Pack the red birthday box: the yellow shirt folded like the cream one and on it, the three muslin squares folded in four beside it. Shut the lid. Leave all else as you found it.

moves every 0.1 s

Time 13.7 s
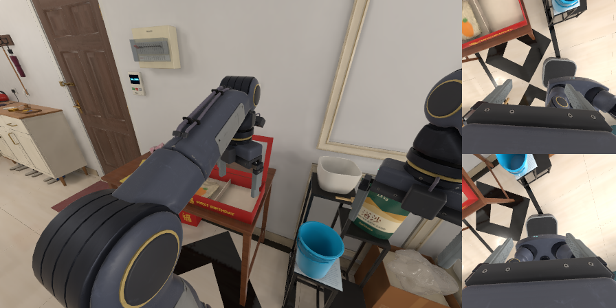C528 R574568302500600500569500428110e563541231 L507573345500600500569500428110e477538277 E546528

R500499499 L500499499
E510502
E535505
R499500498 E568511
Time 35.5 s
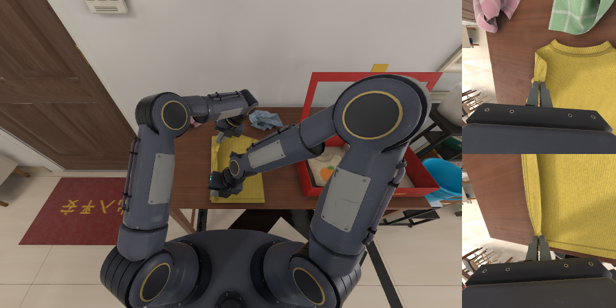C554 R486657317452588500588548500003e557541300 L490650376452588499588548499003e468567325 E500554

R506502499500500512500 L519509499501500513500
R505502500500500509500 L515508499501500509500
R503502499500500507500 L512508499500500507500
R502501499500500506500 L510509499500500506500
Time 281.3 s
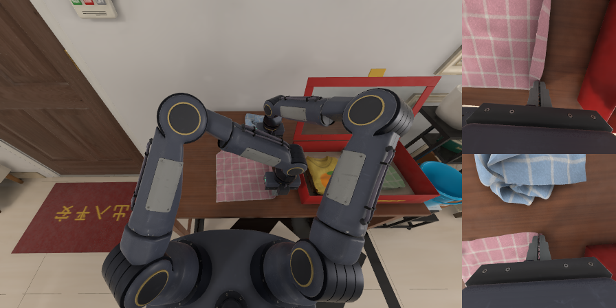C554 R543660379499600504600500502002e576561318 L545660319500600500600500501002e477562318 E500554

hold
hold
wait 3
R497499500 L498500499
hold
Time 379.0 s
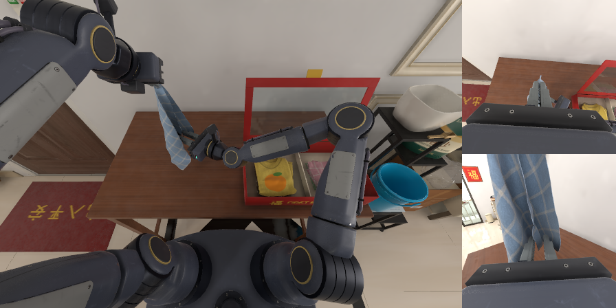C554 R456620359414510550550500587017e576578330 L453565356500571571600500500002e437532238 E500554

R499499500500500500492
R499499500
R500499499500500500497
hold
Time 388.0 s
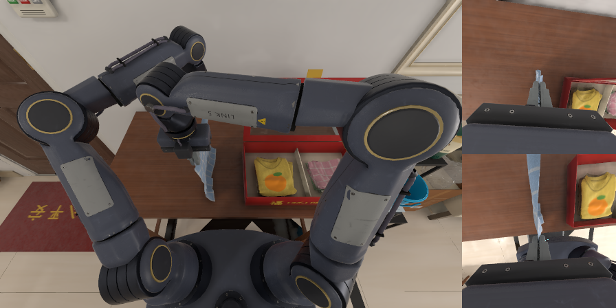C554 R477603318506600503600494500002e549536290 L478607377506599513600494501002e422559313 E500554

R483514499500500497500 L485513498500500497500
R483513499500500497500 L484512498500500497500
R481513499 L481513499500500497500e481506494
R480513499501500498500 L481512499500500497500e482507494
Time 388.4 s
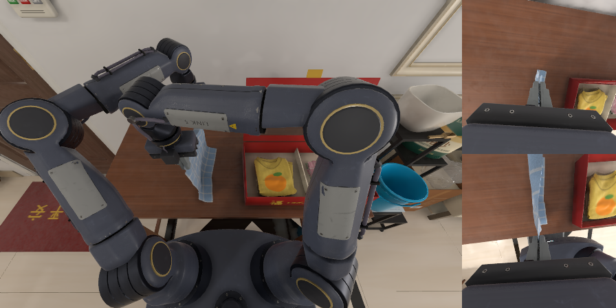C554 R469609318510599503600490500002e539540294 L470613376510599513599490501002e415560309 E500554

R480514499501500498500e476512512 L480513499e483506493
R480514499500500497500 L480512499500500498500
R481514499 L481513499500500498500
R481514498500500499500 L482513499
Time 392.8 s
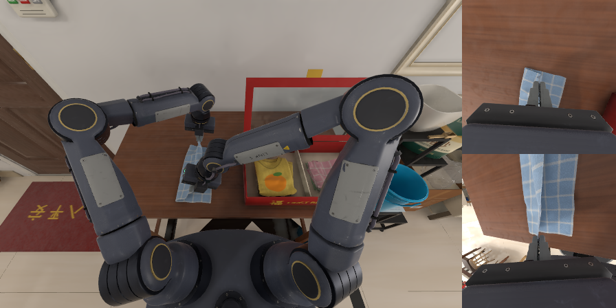C554 R469643315453589501589547500002e559546306 L469645374481598508598519501002e421569320 E500554

R511514498500500510500 L510512498500500504500
R509513498500500509500 L509512498499500504500
R507512497499500508500 L507511498499500504500
R505512498499500508500 L506511498499500503500
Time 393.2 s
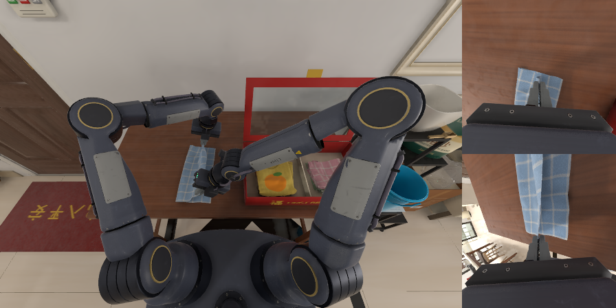C554 R473649315442582500582558500002e565548309 L472650374475597507597525500002e426571324 E500554

R504512498500500507500 L504510498500500503500
R504512498500500506500 L504509498500500503500
R503510498500500506500 L503507498500500502500
R503509499500500505500 L502507499499499502500e504508506
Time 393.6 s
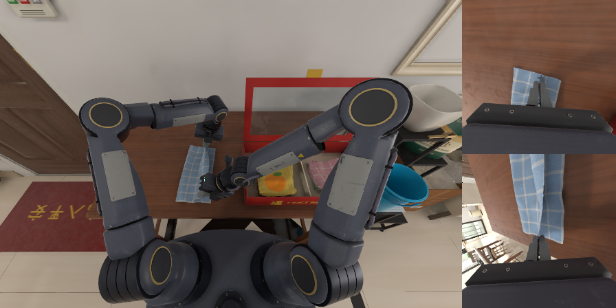C554 R474654314435576500576565500002e565551312 L473655373472596507596528500002e429573326 E500554

R502509498500499504500 L502507499499500502500e504508506
R502508498500500504500 L502506499500500502500e504506505
R501507498500500504500 L501506499500500502500
hold
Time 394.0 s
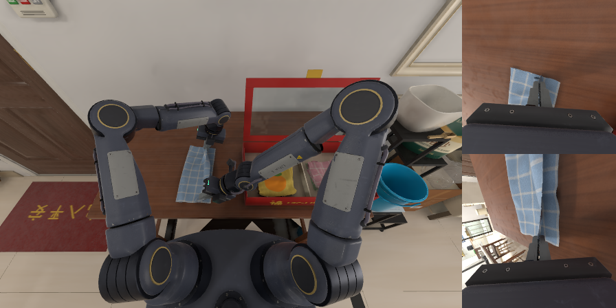C554 R475657314431572500572569500002e565554315 L474658373469595506595531500002e431576328 E500554

R501501499500500501500
L501499499
hold
hold
hold
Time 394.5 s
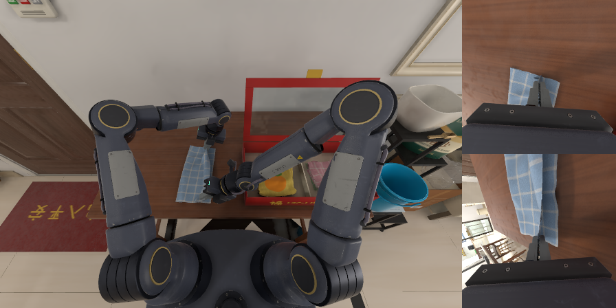C554 R475658314431572500572569500002e565554315 L474658373469595506595531500002e431576328 E500554

R499500499
R499500500
hold
L500499499
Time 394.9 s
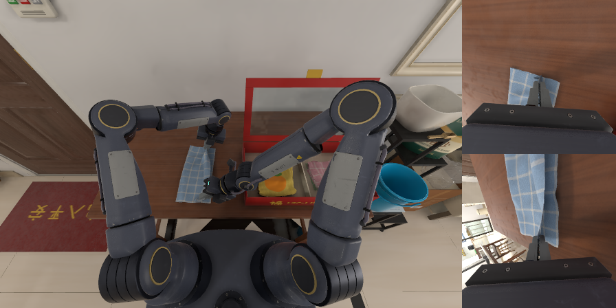C554 R475658314431572500572569500002e565555316 L474658373469595506595531500002e431576328 E500554

hold
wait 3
R500500498 L499500499500500499500
R501500498501500499500 L499501499500500498500
R501501499 L498502499500500498500
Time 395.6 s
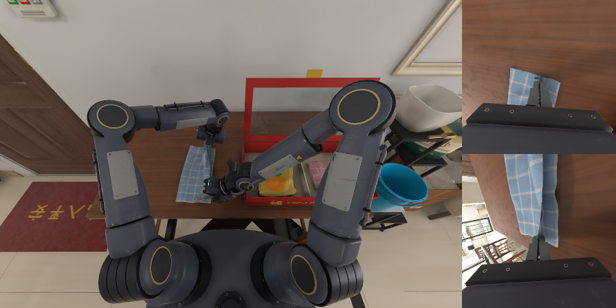C554 R475658314431572500572569500002e564554315 L474658373471595505596529500002e430576328 E500554

R501501499500500499500 L498502499500500498500
R501500499
hold
hold
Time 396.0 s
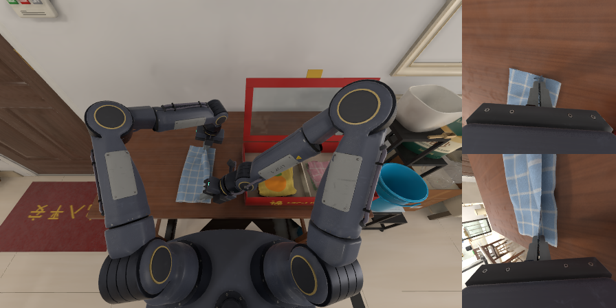C554 R475658314432573500573568500002e564554315 L474659373473596505596527500002e429576328 E500554

hold
R501499499500500499512 L500499500500500500522
R502499499500500497500 L500499500500500499500
R502499499500500497500 L500499499500500498500
R502499499500500497500
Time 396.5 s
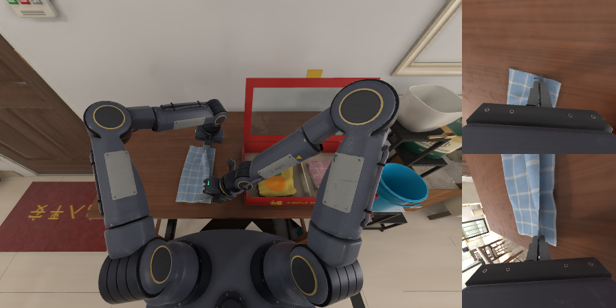C554 R476658314434575500575566500002e564553314 L473659373474596505597526500002e428576328 E500554

R503499500500500496500 L500498499500500498500
R503499500500500495500
R503500499500500494500 L500498500500500498500
R504500499500500494500 L501498499500500497500
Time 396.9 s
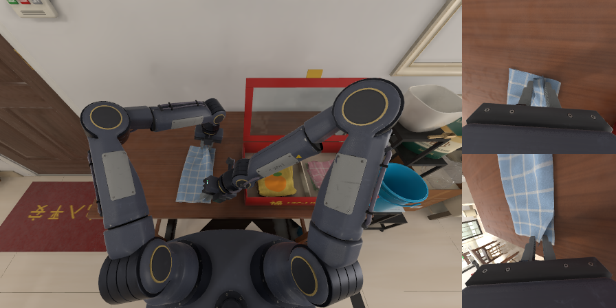C554 R477658314439579500579561500014e563552313 L473658373476597505597524500024e427576327 E500554

R505500499500500493500 L501497499500500497500
R506500499501500493500 L502497499500500497500
R506500499501500492500e493494493 L501496499500500497500
R507501499500500491500e494495494 L500495499500500496500
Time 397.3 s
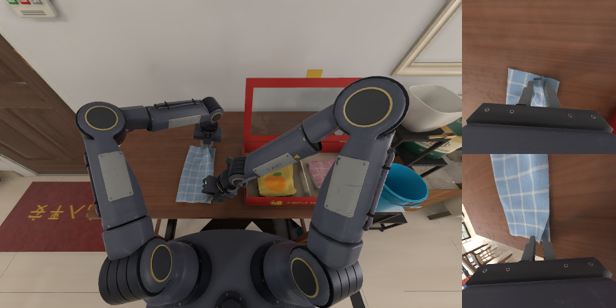C554 R479658314447585500585553500014e561549310 L474658373481598505598519500024e425576326 E500554

R508501499500500491500e495496495 L500494499500500496500
R508500499500500492500e495496496 L500493499500500497500
R506499499500500492500e494496497 L501492499500500497500
R504498500500500493500e494497497 L500492499500500497500
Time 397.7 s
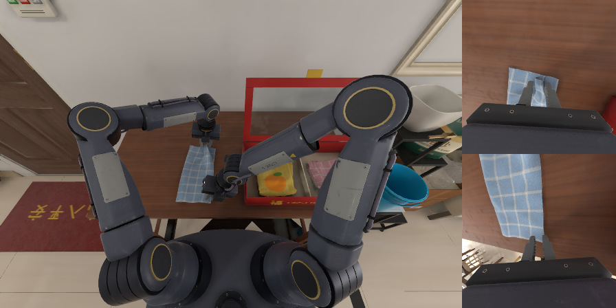C554 R482658314460591500591540500014e559547308 L474655373486599505599514500024e423575324 E500554

R503495500500500493500 L499492499500500497500
R503491500500500493500 L500492499500500497500
R502488500500500494500 L500493499
R502487501500500495500 L499493499500500498500
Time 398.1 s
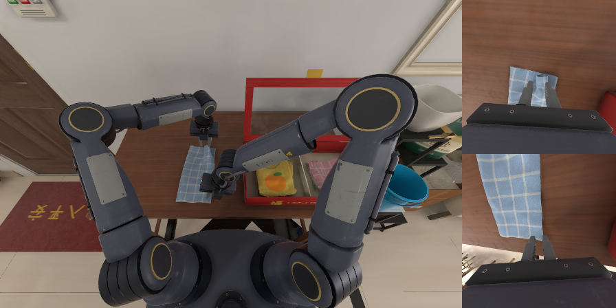C554 R483656314468595500595532500014e558545306 L474652373490599505599510500024e421573323 E500554

R502488500500500496500 L499494499
R501489500500500496500 L500494498500500499500
R500489500500500496500 L500494499501500499500
R500490500 L500495499
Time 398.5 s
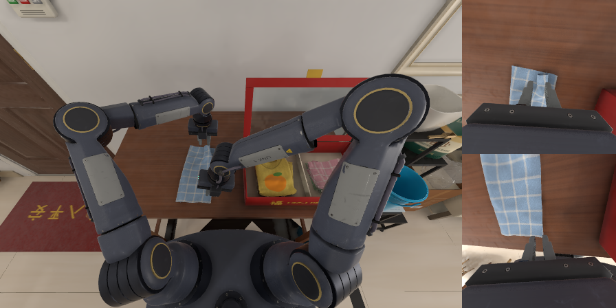C554 R484650315475597500597525500014e559544304 L473649373492600505600508500024e419572322 E500554

R500494499500500499500 L500497499500500499500
hold
R500500499
hold
hold
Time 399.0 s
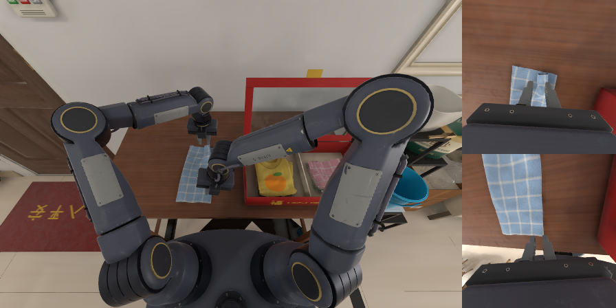C554 R484649315476597500597524500014e559544303 L473649373493600505600507500024e419572321 E500554

hold
L496497499500502500508
L491496499500505499500
L489495500500506499500
L488494500499507499500
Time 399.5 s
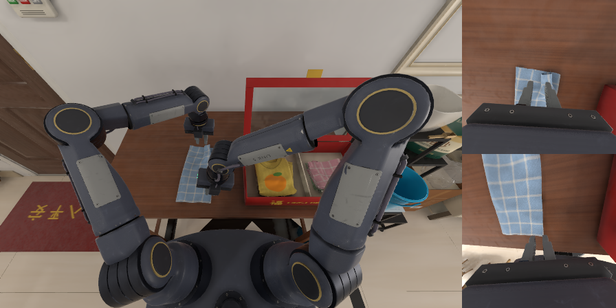C554 R484649315476597500597524500014e559544303 L470648373494600505600506494030e416571320 E500554

L487493500499508499500
L485493499499509498500e486503493
L484494499499510498500e485504493
L482494499499511498500
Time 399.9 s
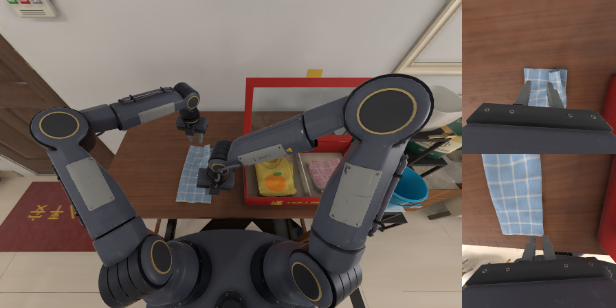C554 R484649315476597500597524500014e559544303 L465645373497600504598504483032e411572316 E500554

L481495499499512498500
L478496499500513498500
L476497499500515498500
L475497498500516498500
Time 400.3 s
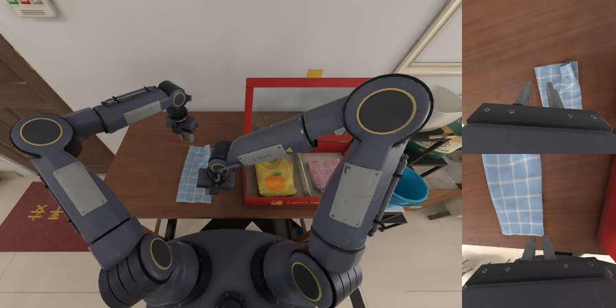C554 R484649315476597500597524500014e559544304 L455643373502600504592500462032e404572311 E500554

L473497498500517497500e481507488
L473497497500517497500e481509488
L472498497500517497500
L474499497500517498500
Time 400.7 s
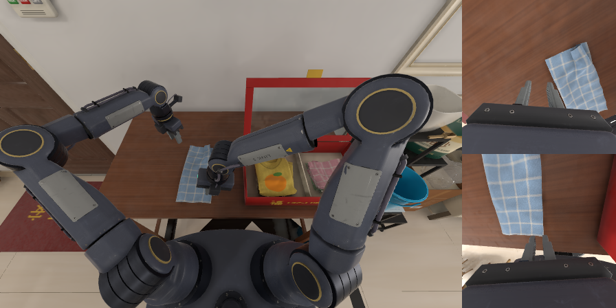C554 R484649315476597500597524500014e559544304 L443643372507600502580496440032e397575306 E500554

L474499497500518498500
L476499496500518497500
L477499495500517498500
L478499495501516499500e489508491
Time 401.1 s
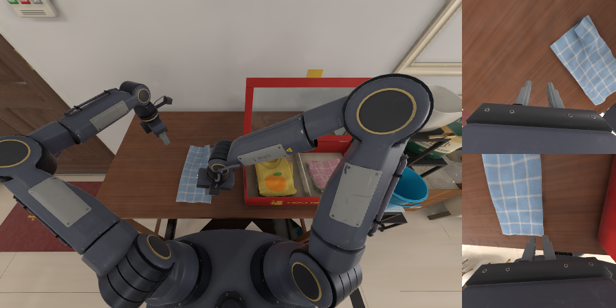C554 R484649315476597500597524500014e559544304 L432643371511599500561493421032e391577301 E500554

L481499495502515499500
L482499495502514499500
L485499495502513500500
L486499495502512500500
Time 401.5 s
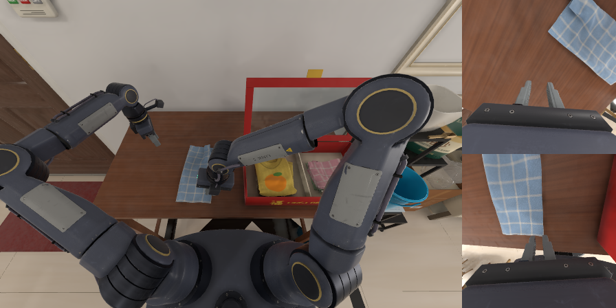C554 R484649315476597500597524500014e559544304 L424642369512599500543495410032e387579297 E500554

L488499495501511500500
L489499495501509499500
L492499495501508499500
L492499495501507500500
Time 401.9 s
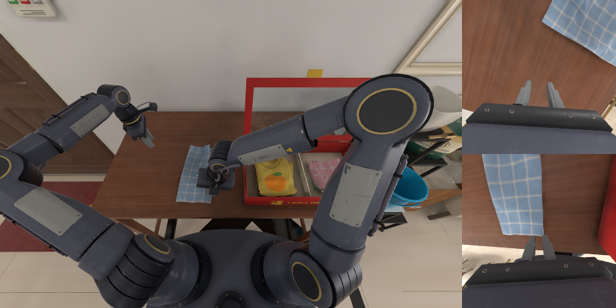C554 R484649315476597500597524500014e559544304 L419642368514599500531496405032e385580293 E500554

L493499496501507500500
L494499497501506500500
L497499497
L500499498500501500500e498504500
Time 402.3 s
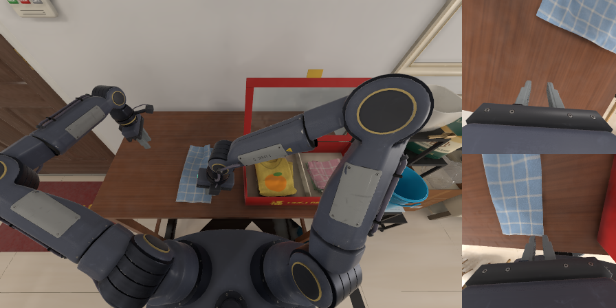C554 R484649315476597500597524500014e559544304 L416642366514599500521497402032e384580292 E500554

L501499499
hold
hold
R500499500501500500500
